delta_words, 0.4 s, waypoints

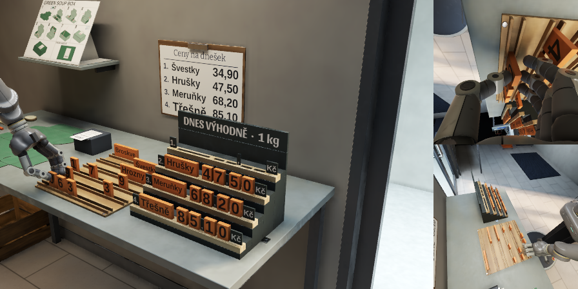R -575 604 1346, 43 90 -9, 51 -17 84, 13, tips 0 -1 170, 30 39 178, 0 35 179, -30 37 178. Camera 1517, 0 34 94, 100 0 0

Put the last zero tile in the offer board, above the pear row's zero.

R right 0 close 8t500503498i500500501m500496500r500500500
